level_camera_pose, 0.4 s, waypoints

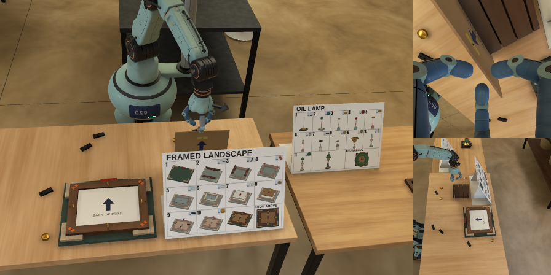R 53 1025 1193, 0 100 -3, -77 -2 -63, 25, tips 0 -21 133, 17 10 132, -18 10 132. Base. Camera 1221, 5 67 74, 100 -8 0
R513756548500600497423498437025t500500500i500500500m500500500 B500500500

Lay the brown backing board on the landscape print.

R518759551500600500423500437025i501500500
